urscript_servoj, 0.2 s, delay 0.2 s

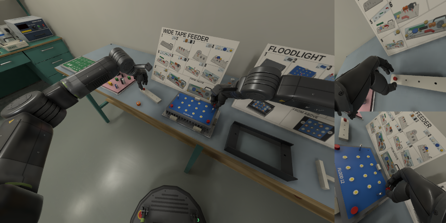R joints 111 55 -101 119 -118 65 -118, 515 -186 75, 3 0 -100, 98 18 3, 1, tips 14 37 123, 23 54 125, 6 52 124, -10 43 56, -22 41 51. L joints 89 36 -74 79 59 -68 36, 669 186 49, 1 0 -100, -99 14 0, 31, tips 15 -24 124, 24 -70 125, 6 -70 125, -10 -40 66, -21 -39 59. Torso joints 193. Base. Head 4 42. Camera 151 5 451, 63 5 -77, 7 -100 -1
servoj([1.9404, 0.9561, -1.7575, 2.0774, -2.0523, 1.1372, -2.0646]) # right
rq_move(253) # right
set_thumb([0.014, 0.037, 0.123]) # right
set_index([0.023, 0.054, 0.125]) # right
set_middle([0.006, 0.052, 0.124]) # right
set_ring([-0.010, 0.043, 0.056]) # right
set_little([-0.022, 0.041, 0.051]) # right
servoj([1.5468, 0.6236, -1.2876, 1.3789, 1.0237, -1.1797, 0.6279]) # left
rq_move(172) # left
set_thumb([0.015, -0.024, 0.124]) # left
set_index([0.024, -0.070, 0.125]) # left
set_middle([0.006, -0.070, 0.125]) # left
set_ring([-0.010, -0.040, 0.066]) # left
set_little([-0.021, -0.039, 0.059]) # left
set_torso([0.193])
set_base([0.000, 0.000, 0.0000])
set_head([0.0707, 0.7316])

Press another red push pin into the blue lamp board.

servoj([1.9319, 0.9569, -1.7613, 2.0774, -2.0624, 1.1313, -2.0613]) # right
rq_move(255) # right
set_thumb([0.015, 0.048, 0.120]) # right
set_index([0.022, 0.047, 0.122]) # right
set_middle([0.006, 0.047, 0.121]) # right
set_little([-0.021, 0.041, 0.051]) # right
servoj([1.5469, 0.6229, -1.2877, 1.3772, 1.0240, -1.1795, 0.6270]) # left
set_middle([0.006, -0.069, 0.125]) # left
set_ring([-0.010, -0.041, 0.065]) # left
